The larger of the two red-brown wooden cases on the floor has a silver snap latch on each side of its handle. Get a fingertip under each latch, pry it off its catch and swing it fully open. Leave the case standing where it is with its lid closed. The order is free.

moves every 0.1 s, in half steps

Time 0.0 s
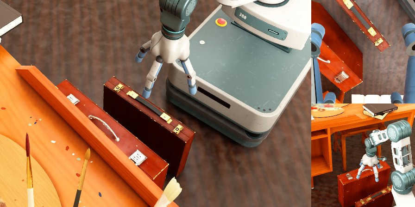C552 R536733460500600500582500442161t500407658i593500658m500593658r407500658e567617501

hold
Ri503500499r497500499
Ri511500495r489500495
Ri518500490r482500490
Ri521500487r479500487
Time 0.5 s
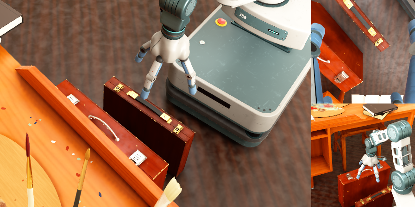C552 R536733460500600500582500442161t500407658i606500651m500593658r394500651e567617501

hold
Ri512500491r488500491
Ri509500493r491500493
hold
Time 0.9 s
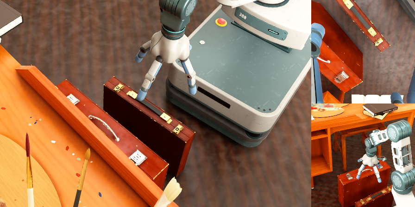C552 R536733460500600500582500442161t500407658i620500642m500593658r380500642e567617501

Rt500501500i504500496m500499500r496500496
R497502492t500512500m500488500
R491504479497502502500i501500499r499500499
R485508460495502503500t500511499m500489499
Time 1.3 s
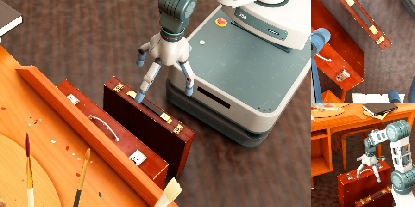C552 R536733458500600499582500442149t500417658i624500638m500584658r376500638e566617500

R477510441493502507500t500511499m500490499
R471516428491504508500t500512500m500489500
R468518423490504507500t500512500m500488500
R469522422490504507500t500513500m500488500
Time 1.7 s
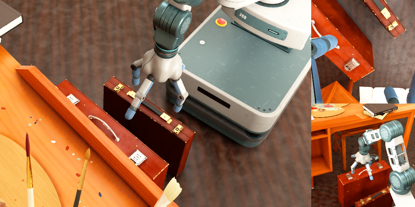C552 R529737442495600493580500440118t500432657i624500638m500570658r376500638e563622491

R469526422489506509500t500512500m500488500
R470532424489504509500t500512500m500488500
R470538426489504509500t500512500m500488500
R473548431489504509500t500512500m500488500
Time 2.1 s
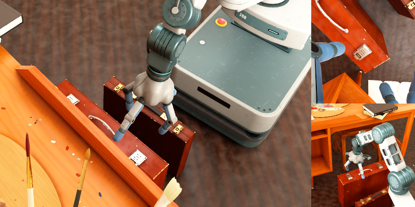C552 R523744426489598487578501437089t500448657i624500638m500556658r376500638e560629480

R477556436488504511500t500512500m500488500
R480566446487504509500t500512500m500488500
R482572455488504508500t500512500m500488500
R487574466489504509500t500512500m500488500
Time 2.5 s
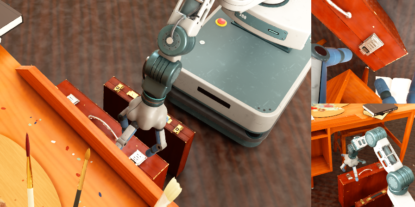C552 R519756416484597481576500435063t500462657i624500638m500543658r376500638e557641470

R493572476491504508500t500512500m500487500
R498558487492504506500t500511500m500487500
R498542494493504504500t500505500m500488500
R499524498t500503500m500494500
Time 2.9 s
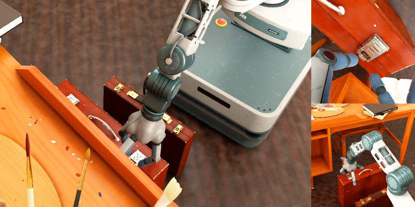C552 R518769412479595476574500433033t500475658i624500638m500527658r376500638e556650465

Rm500498499
Rt500506498i498500502m500494497r502500502
Rt500501500i501500500m500498500r500500501
hold
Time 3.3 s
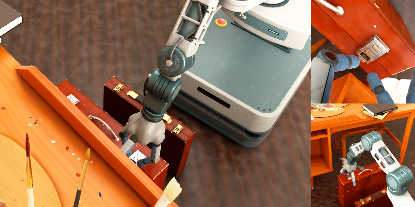C552 R518770412478595476574500433027t500478657i624500638m500523657r377500639e556650465

Ri501500499r499500499
R495504503
R492512506t500499500
R492522506
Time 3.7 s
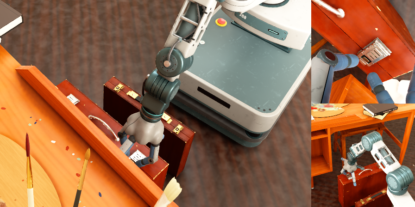C552 R517771413478595476574500433029t500476657i625500638m500524658r376500638e555651465

R495526503t500505500m500495500
R498524504t500505500
R498516501t500505500m500495500
R500508500t500505500m500495500
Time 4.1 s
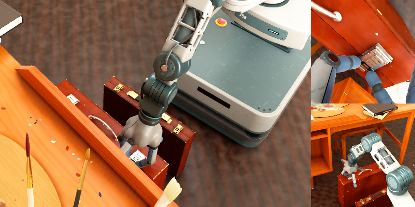C552 R517775413479595476574500433020t500481658i625500638m500519657r376500638e554655464

Rt500505500m500495500
Rt500506500m500495500
Rt500503500m500499500
Rt500512493i498500502m500481490r502500502
Rt500522485i495500505m500466476r505500504
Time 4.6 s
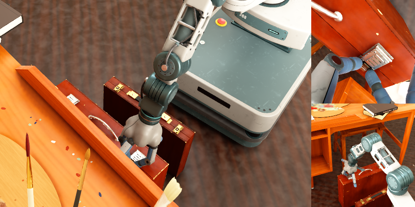C552 R516775413478595476574500433015t500484658i624500638m500518658r376500638e554654464

Rt500530478i493500506m500456464r507500506
Ri492500506r507500506
Ri493500505r507500505
R501504502501500502500i493500505r507500505
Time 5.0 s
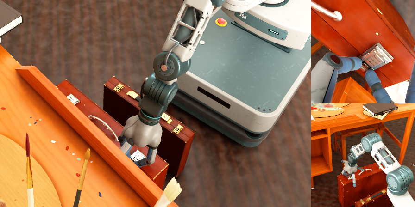C552 R516775413479595475574499433015t500484658i615500645m500518658r384500645e554654464

R503500501499500503500i493500505r507500505
R503496501496500505500i493500505r507500505
R504492502493500507500i493500505m500457465r507500505
R505488504489500512500i493500504r506500504
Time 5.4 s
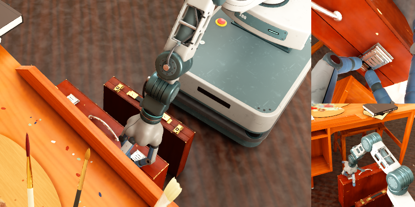C552 R517774413476593473574499433015t500484658i608500651m500518658r392500651e554653464

R506482506486500514500
R510480508481500518500r500500499
R511480509479500519500i496500502r499500499
R511484509482500517500t500525483i499500500m500462471r496500498
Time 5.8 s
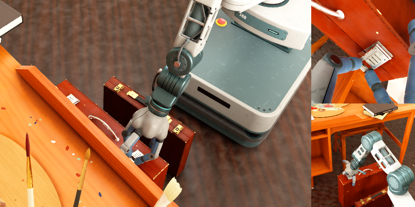C552 R518771415465585461574500433015t500484658i602500654m500518658r395500652e557649465

R510488508487500513500t500509492i510500494m500482487r490500493
R508492504493500507500t500490499i515500491m500506498r484500488
Rt500485500i514500491m500514500
Rt500484502i514500490m500517502r491500492
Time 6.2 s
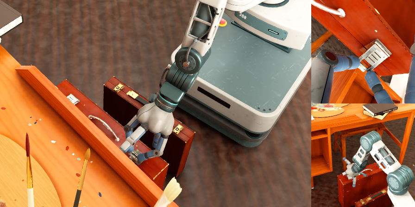C552 R519769416460580455574500433026t500476656i614500647m500521656r381500643e559649464

Rt500491502m500511502r495500495
Rt500498501i507500494
Rt500501500
hold
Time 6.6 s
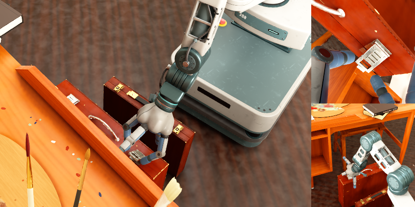C552 R519769416460580455574500433045t500468658i624500638m500532657r376500638e559649464

hold
R498500501
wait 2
R500502500
R494512494507498496500
R489522488514498488500
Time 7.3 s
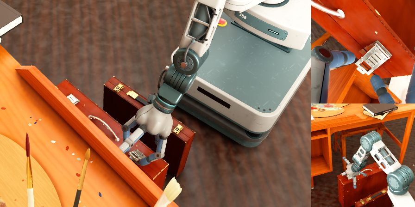C552 R518771415462582458575500433045t500468658i624500638m500532657r376500638e558649464

R487526485519500482500
R492524484521500481500
R501516483521500481500
R512504485519500482500
